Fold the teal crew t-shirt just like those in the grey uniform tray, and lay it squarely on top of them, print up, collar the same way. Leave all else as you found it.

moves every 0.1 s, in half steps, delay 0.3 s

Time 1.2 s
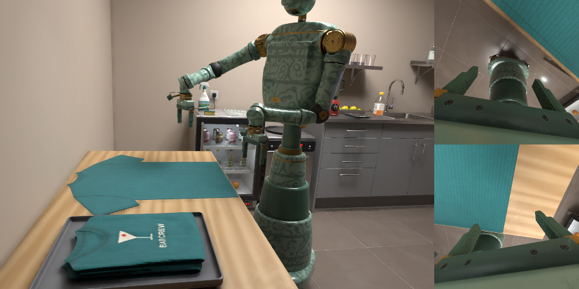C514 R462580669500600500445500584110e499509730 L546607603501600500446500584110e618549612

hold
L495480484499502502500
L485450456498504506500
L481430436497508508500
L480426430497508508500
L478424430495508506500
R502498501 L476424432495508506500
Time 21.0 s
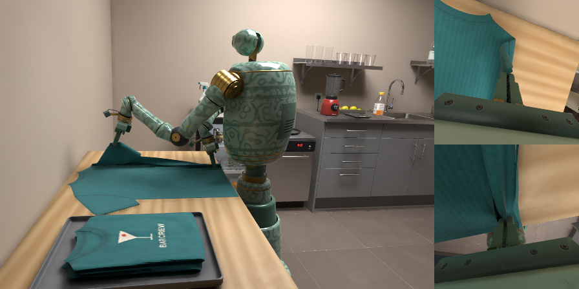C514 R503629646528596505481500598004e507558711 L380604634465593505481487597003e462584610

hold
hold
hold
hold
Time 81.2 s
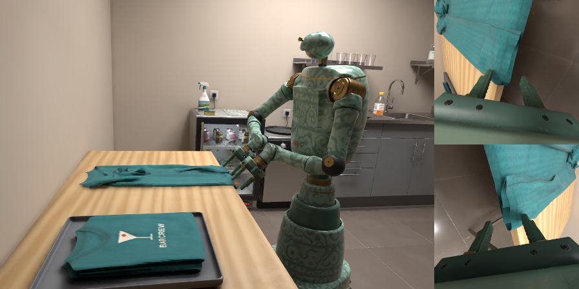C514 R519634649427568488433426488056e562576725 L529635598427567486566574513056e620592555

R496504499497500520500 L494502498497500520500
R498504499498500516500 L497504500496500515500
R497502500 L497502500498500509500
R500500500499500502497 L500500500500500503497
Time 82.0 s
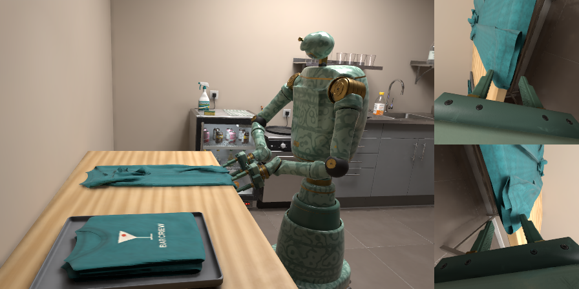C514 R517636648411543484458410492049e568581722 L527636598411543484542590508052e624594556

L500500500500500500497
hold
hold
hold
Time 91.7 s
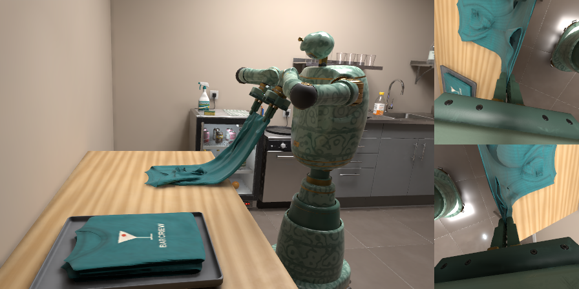C514 R547560654460591492410459483004e540515724 L556561603460591493590541517005e576524536

hold
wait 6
R504488501501502498500 L504488501
R507478500 L507478500
R510468500e502474497 L509468502
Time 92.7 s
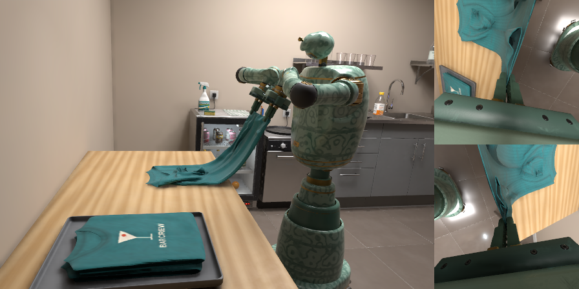C514 R547560654460591492410459483004e540514724 L557561603460591493590541517005e576524536

R510464500e504472498 L509464502
R510462500e506464499 L510460503
R510462503e507466500 L512462501
R510466503 L510466500
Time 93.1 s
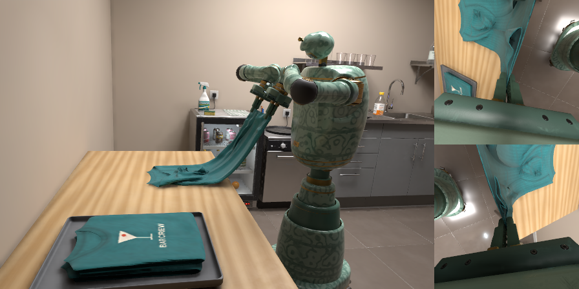C514 R548557654460592493410460484004e540510724 L558557603460591493590541517005e576520536

R509472502 L507474500
R506484499 L506486502
hold
hold
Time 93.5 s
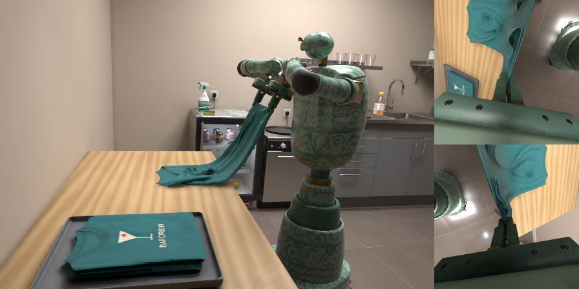C514 R550549654460591493410460484004e542504724 L559550603460591493590541517005e577512536

L500498500
hold
hold
hold
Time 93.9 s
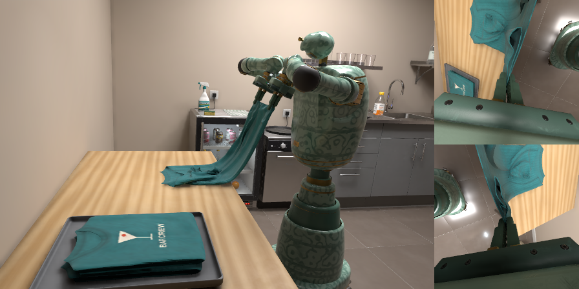C514 R551547654460592493410460484004e542502724 L560548603460591493590541517005e577510536

hold
hold
hold
hold
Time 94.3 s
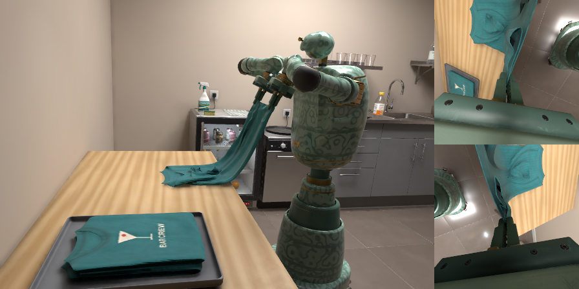C514 R551547654460592493410460484004e542502724 L560548603460591493590541517005e577509536

R502510501 L503508500500500497500
R504522501500498497500 L506520499e496522499
R507536500502498494500 L507536500500500493500
R509548502502500491500 L507548500502500491500
R509558502501500488500 L507558500501500488500
R509564502502500487500e490566500 L509562502502500487500
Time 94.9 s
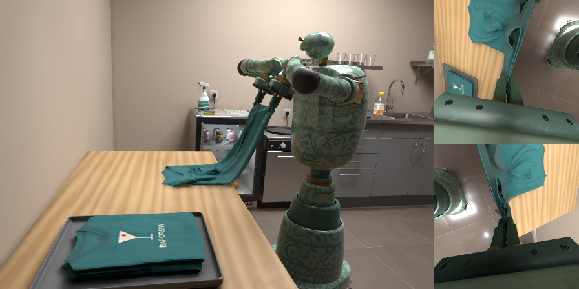C514 R551550654461592493410461483004e542504724 L560551603461592493590539517005e577511536

R506562502504500485500e493564500 L509560502504500485500
R506554502504500485500 L507554500502500487500
R506540502501500488500 L504542501503500490500e506546499
R504528501 L504528501500500493500e504534501
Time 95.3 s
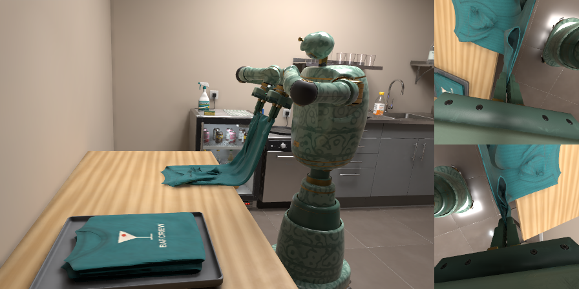C514 R553563654469595495407469483004e540513723 L562563604470595494594531517005e576522536

R504514501500500497500
R503504500
L500500500
hold
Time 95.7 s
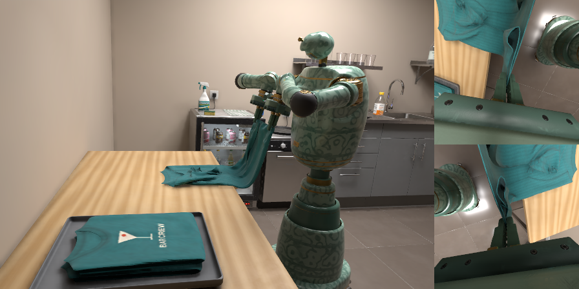C514 R553571655475597495405475483004e539522724 L563571604476597495595524517005e577531535

hold
B501500500
B503500500
B506500500
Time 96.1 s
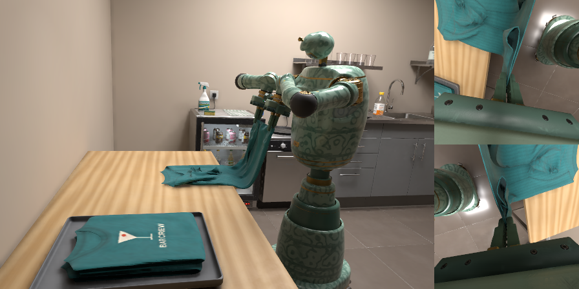C514 R553571655476597495405475482004e540523724 L563571604476597495595524517005e577532535

B508500500
B511500500
B513500500
B515500500
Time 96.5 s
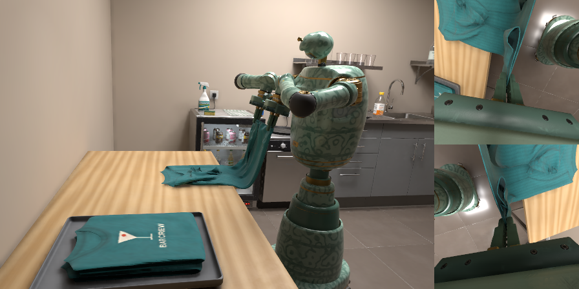C514 R551571654476597495405475482004e537523724 L561571603476597495595524517005e575532535

B517500500
B520500500
B522501500
B523501500
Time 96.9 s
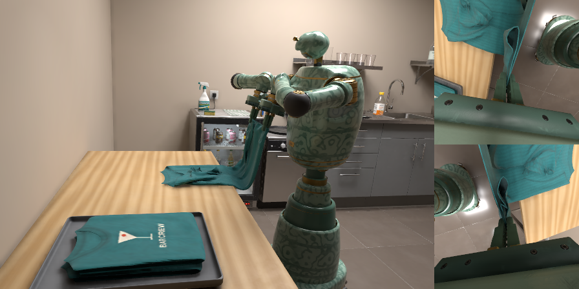C514 R546571653476597495405475482004e533523723 L556571602476597495595524517005e571532534

B525500499
B526500499
B527500500
B528500500
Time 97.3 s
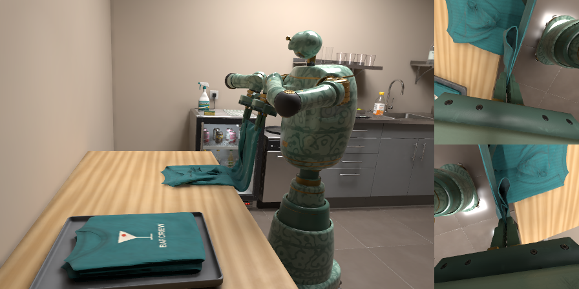C514 R537571651476597495405475482004e525523721 L546571600476597495595524517005e563532532

B530500500
B530501500
B530501500
B530500500
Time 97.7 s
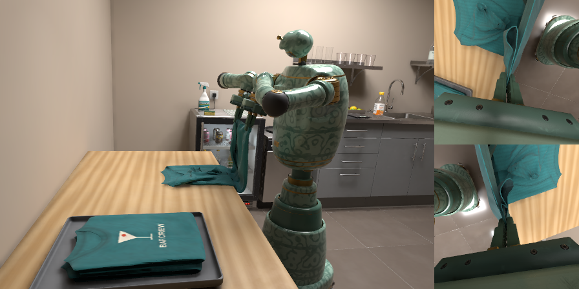C514 R524571649476597495405475483004e511523719 L534571598476597495595524517005e548532530

B531500500
B531500500
B530500499
B529500499
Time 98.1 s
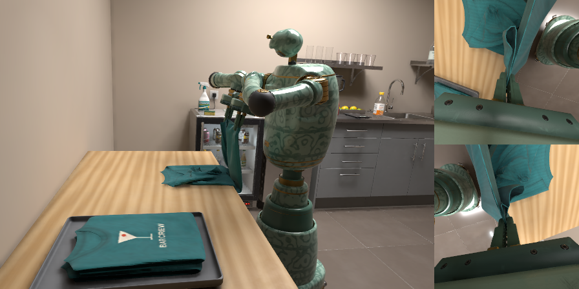C514 R514571647476597496405475483004e501523717 L523571596476597495595524517005e539532528

B528500500
B527500500
B526501500
B525501500
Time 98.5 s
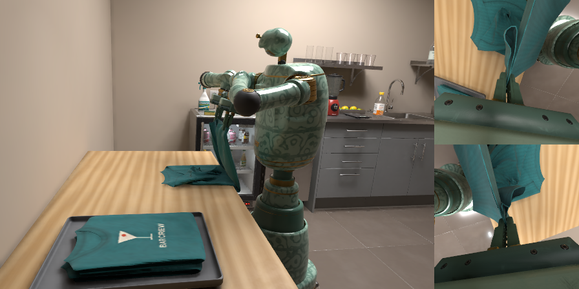C514 R501571645476597496405476483004e489523715 L510571594476597495595524517005e526532526

B524500500
B522500500
B519500500
B517500500
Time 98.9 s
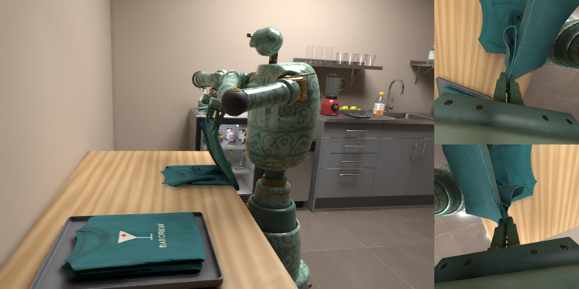C514 R491571642476597496405476483004e478523712 L500571591476597495595524517005e516532524

B515500500
B513500499
B510500499
B508500500
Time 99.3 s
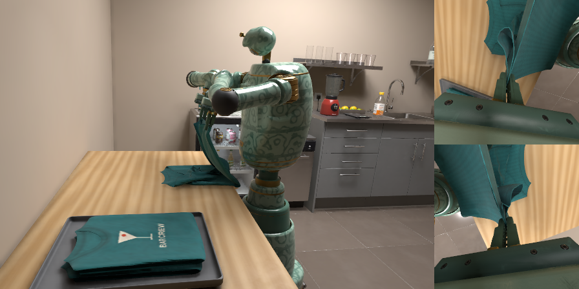C514 R483571641476597496405476483004e470523711 L492571590476597495595524517005e507532522

B506500500
hold
hold
hold
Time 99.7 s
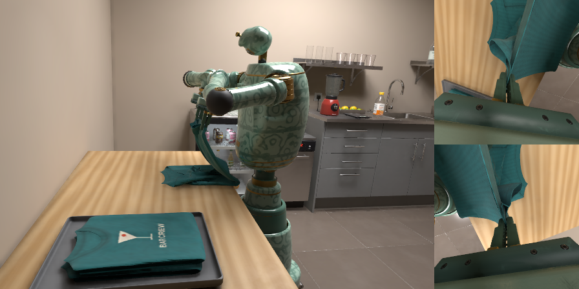C514 R479571641476597495405476483004e466523710 L488571590476597495595524517005e503532521

hold
hold
hold
hold
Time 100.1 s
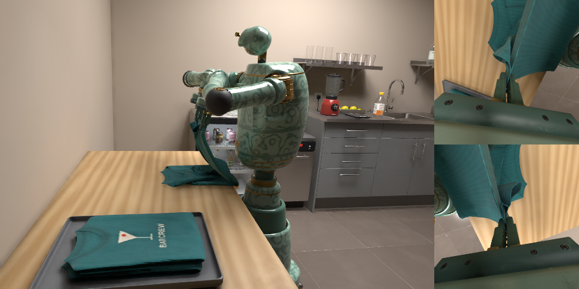C514 R479571641476597496405475483004e465523710 L488571590476597495595524517005e502532521

hold
hold
hold
hold
hold
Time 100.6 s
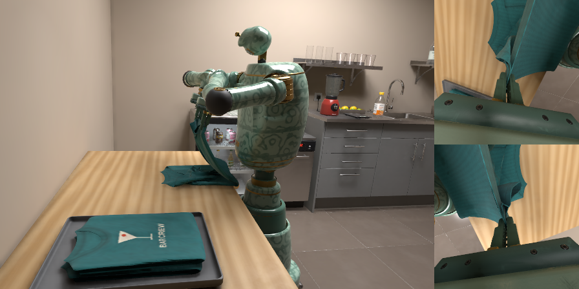C514 R479571641476597496405475483004e465523710 L488571590476597495595524517005e502532521

R491508498502500494500 L494506498502500494500
R482516497502500487500 L487514498504500488500
R474522495502500484500 L478522496505500484500
R471526495502500484500 L471526495502500484500
R468530496504500485500 L469528494502500484500
R466534495504500485500 L466532495504500485500
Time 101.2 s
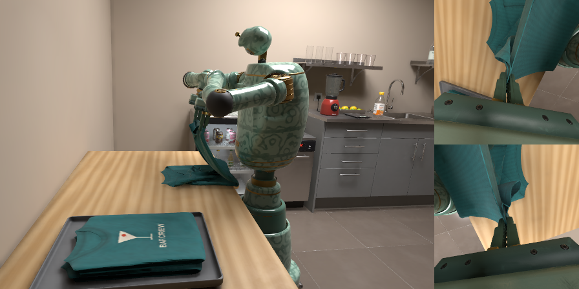C514 R477572640480598497404480483004e465525711 L486572589480598496596520517005e503534521

R465538493501500486500 L465538493504498485500
R463542492501500486500 L463542492502500487500e505542514
R464546495504500485500 L463546492502500487500e505544516
R465550493504500485500 L465550493504500485500e504542518
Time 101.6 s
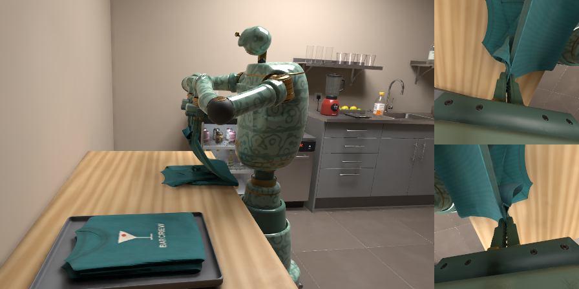C514 R470579639492600499402492482004e466532711 L480579588492600499598508518005e504541521

R466552492502500487500 L466554492502500484500e501540521
R466554495501500486500 L468554493501500486500
R471556495501500486500 L469556494502500487500
R474558495502500487500e509542474 L471558495502500487500
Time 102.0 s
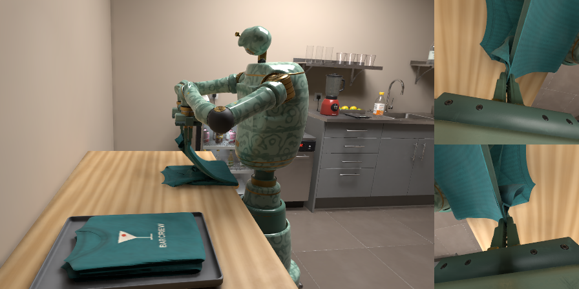C514 R462588637503600501402503482004e467539709 L472588587503600501598497518005e505549524

R476558495504500485500e509542472 L475558496504500485500
R478558496504500485500 L478556496502500487500
R481558496502500487500 L482558497502500487500
R484554498502500487500 L484554498502500487500
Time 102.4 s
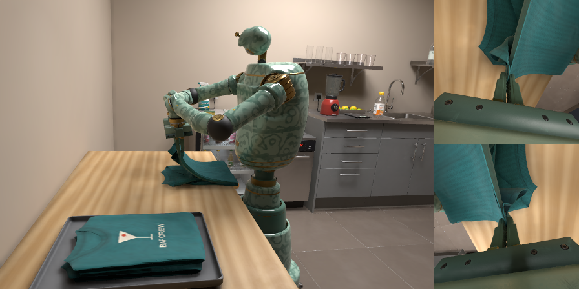C514 R456600636514599502403514482004e468548705 L465600585514599503597485518005e505557530

R488552499502500487500 L487552498504500485500
R491550498502500484500 L490548497502500484500
R494544498502500484500 L494544498501500486500
R496540499504500485500 L496540499502500487500
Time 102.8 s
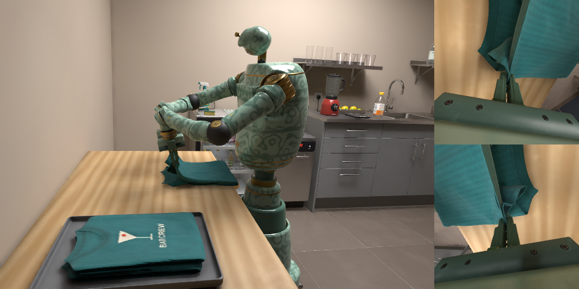C514 R452612635525597505405525483004e470555698 L461612585525597505595475517005e504562537

R496532499502500487500 L496534499502500487500
R497526500502500487500 L498526499502500487500
R500516500 L500514500502500491500
hold
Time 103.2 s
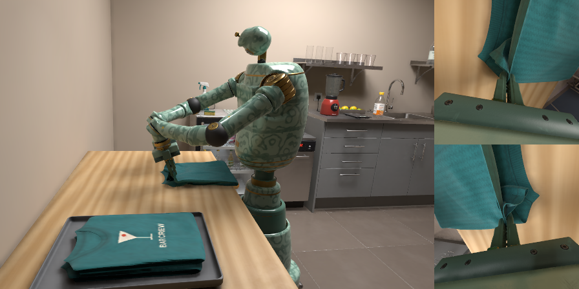C514 R450622635536593507408537483004e471559690 L459622584535593507592464517005e502565544

hold
hold
R499498502501500498510 L500500500498500499510
R497496500 L498498499
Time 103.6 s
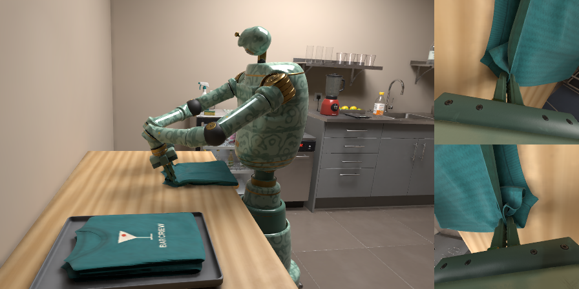C514 R449626635541591507411542484004e472560685 L459626584541591508589458516005e501565548

R496494499500500500508 L496494499500500500512
R492492497499500502500 L491492498
R487490498499500504500 L487490498499498504500
R485486496500500507500 L484486498498498506500
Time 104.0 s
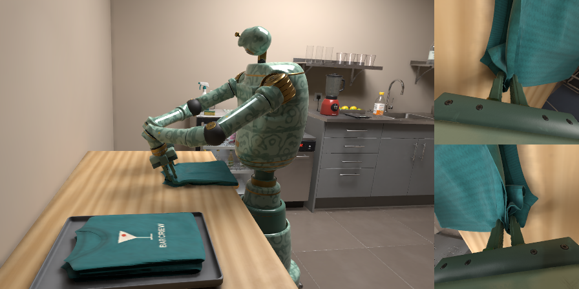C514 R449626635542590508411543484014e472560684 L459626584542591507589458516015e500565549

R484480498498500509504 L485480496498500509504
R488472499498500513500 L488472499498500513500e505498484
R491464498497500518504 L491464498497500518504e511498473
R498454499496500522500 L498454499495500524500e515496461
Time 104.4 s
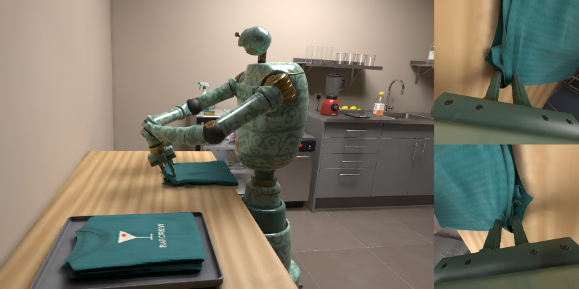C514 R447624634539592507410540484022e471558684 L456624583540592507590460517022e500564549

R503446500495500526506 L504444501495500526506
R510442503494500528500 L513442502497500528500
R518442503495500526508 L518444503497500528508
R520450503495500524500 L519450504495500524500
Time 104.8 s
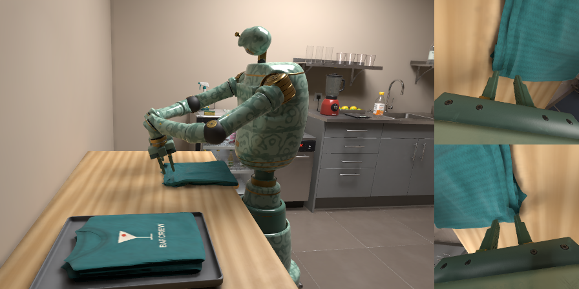C514 R445617634528596505406528483030e470555691 L454617583528596505594472518030e501563543

R519458502497500520508 L519458504496500519508
R513472502498500513500 L515470504498502513500
R509480502498500509500 L509482502498500509500
L503490500499500504500
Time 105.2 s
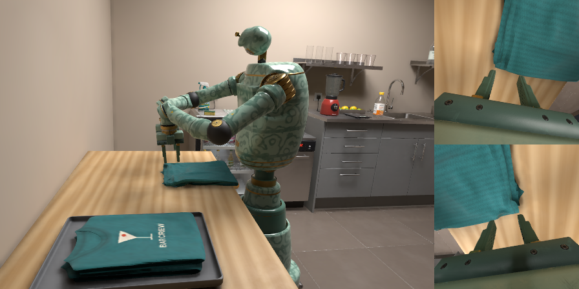C514 R448604634507600501402507482052e469550703 L458604584506600501598493519052e505560532

hold
R500500500500500500500
hold
L502500501
